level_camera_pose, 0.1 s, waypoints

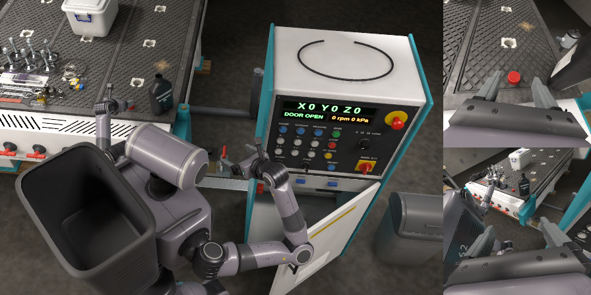R 82 1121 858, -51 49 71, 81 -2 59, 94. L -424 1454 1430, 24 56 79, 96 1 -30, 65. Camera 2263, 2 78 62, 100 -3 0
R521780465449549571581498559094 L394863608524556579596501470065

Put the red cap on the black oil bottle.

L394864608524556579596500470062
